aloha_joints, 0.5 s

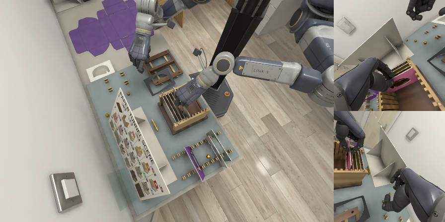R joints 75 49 -52 122 55 -90 5, 448 -302 227, 18 2 -98, 96 20 18, 22, tips 16 21 106, 17 73 107, 6 43 74, -10 40 66, -21 39 60. L joints 13 98 -99 95 58 -55 65, 497 -91 186, 8 -7 -99, -84 54 -11, 2, tips 14 -38 124, 23 -54 126, 5 -55 125, -10 -43 56, -22 -42 51. Torso joints 569. Base. Camera 760 -16 813, -29 -16 -94, -47 88 -1
[0.219, 1.704, -1.726, 1.662, 1.018, -0.959, 1.128, 0.02, 0.014, -0.038, 0.124, 0.023, -0.054, 0.126, 0.005, -0.055, 0.125, -0.010, -0.043, 0.056, -0.022, -0.042, 0.051, 1.302, 0.853, -0.907, 2.122, 0.966, -1.577, 0.079, 0.23, 0.016, 0.021, 0.106, 0.017, 0.073, 0.107, 0.006, 0.043, 0.074, -0.010, 0.040, 0.066, -0.021, 0.039, 0.060, 0.569, 0.000, 0.000, 0.000]

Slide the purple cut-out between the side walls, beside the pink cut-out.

[0.314, 1.724, -1.634, 1.369, 1.395, -0.939, 0.570, 0.18, 0.015, -0.030, 0.124, 0.023, -0.063, 0.125, 0.006, -0.063, 0.125, -0.010, -0.041, 0.062, -0.021, -0.039, 0.057, 1.301, 0.854, -0.906, 2.121, 0.966, -1.576, 0.079, 0.24, 0.016, 0.021, 0.106, 0.017, 0.073, 0.107, 0.006, 0.044, 0.074, -0.010, 0.040, 0.065, -0.021, 0.039, 0.060, 0.569, 0.000, 0.000, 0.000]
